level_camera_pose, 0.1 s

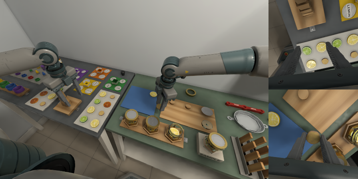R 149 507 374, 0 100 1, 23 1 -97, 41. L -326 454 382, 0 100 0, 44 0 90, 74. Base. Head 20 45. Camera 585, 0 71 70, 100 0 0
R537627343500600501523501403041 L419614346500600500544500590074 B500500500 E500500

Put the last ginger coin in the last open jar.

R543622328500600500523500403040 L418614346
